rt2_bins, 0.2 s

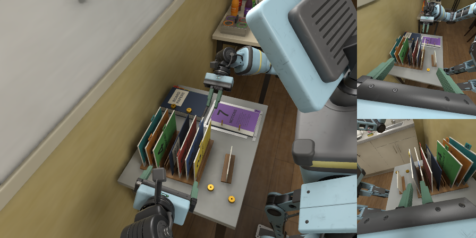R 446 -177 182, 1 88 -48, 100 -2 -3, 20. L 437 249 333, 16 -83 -54, -98 -6 -20, 110. Base. Camera 282 510 900, 28 -60 -75, -93 -36 -6

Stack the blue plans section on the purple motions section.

0 139 141 122 125 125 132 208 128 128 128 128 128 128 0 128 128 128
